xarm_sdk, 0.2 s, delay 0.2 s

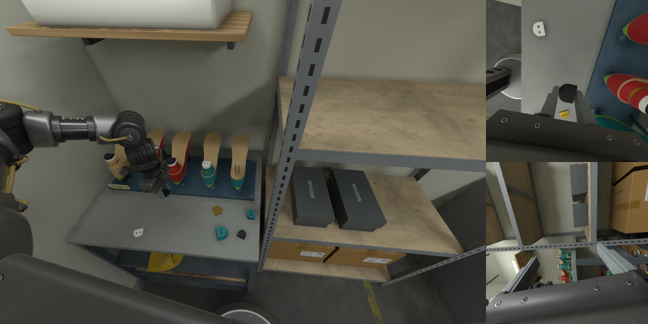R 75 -215 -25, 99 9 10, 11 -11 -99, 110. L 444 401 159, 0 1 -100, 99 11 0, 30. Base. Camera 128 19 745, 67 16 -73, 23 -97 0
right.set_servo_cartesian([75.3, -215.2, -25.4, -84.1, -7.1, -85.3])
right.set_gripper_position(850)
left.set_servo_cartesian([444.4, 400.6, 159.2, 179.8, -0.3, 96.4])
left.set_gripper_position(232)
base.move(0.0, 0.0, 0.0)

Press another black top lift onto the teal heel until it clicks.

right.set_servo_cartesian([75.1, -215.1, -25.6, -84.0, -7.0, -85.3])
left.set_servo_cartesian([513.0, 315.9, 205.4, 179.9, -0.2, 97.9])
left.set_gripper_position(216)
